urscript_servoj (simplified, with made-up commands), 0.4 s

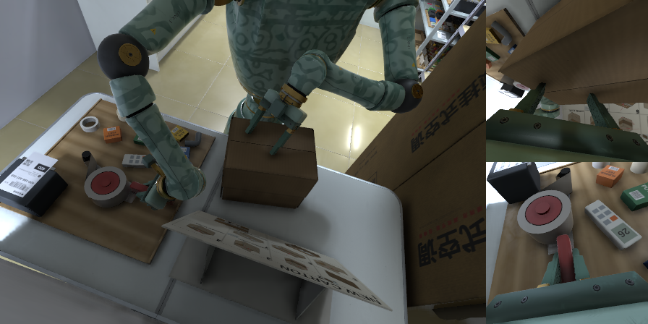R joints 86 47 -128 80 -140 102 134, 390 -486 34, -35 -61 -71, -87 50 0, 22. L joints 67 4 -83 113 62 -94 73, 372 -154 204, 33 -52 -79, 84 53 0, 80. Torso joints 291. Base. Camera 771 -353 723, -53 21 -82, 20 97 12
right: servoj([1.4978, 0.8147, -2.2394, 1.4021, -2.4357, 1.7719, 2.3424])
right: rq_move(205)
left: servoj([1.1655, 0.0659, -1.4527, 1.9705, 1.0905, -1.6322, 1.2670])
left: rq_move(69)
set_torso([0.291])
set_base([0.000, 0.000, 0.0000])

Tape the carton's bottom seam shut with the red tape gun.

right: servoj([1.5630, 0.8444, -2.2598, 1.4686, -2.4476, 1.8215, 2.3254])
right: rq_move(253)
left: servoj([1.1611, 0.0665, -1.4567, 1.9596, 1.0940, -1.6266, 1.2610])
set_base([0.000, 0.000, -0.0002])
